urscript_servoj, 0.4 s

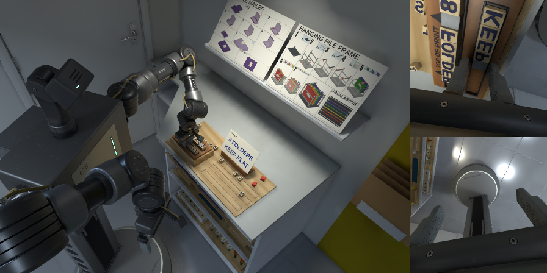R joints 143 16 -115 129 -50 34 -156, 371 -110 434, 0 0 -100, 0 -100 0, 110. L joints 81 81 -125 132 -70 -34 108, 216 507 92, -7 22 -97, -54 -83 -15, 31. Torso joints 816. Camera 597 -426 1223, -20 65 -73, 94 33 3
servoj([2.5031, 0.2731, -2.0135, 2.2483, -0.8707, 0.6010, -2.7229]) # right
rq_move(0) # right
servoj([1.4221, 1.4064, -2.1817, 2.3039, -1.2268, -0.6006, 1.8882]) # left
rq_move(183) # left
set_torso([0.816])

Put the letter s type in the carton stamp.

servoj([2.5035, 0.2723, -2.0129, 2.2482, -0.8706, 0.6016, -2.7220]) # right
servoj([1.5286, 1.7950, -2.0801, 2.2150, -0.9472, -0.3435, 1.1892]) # left
rq_move(204) # left
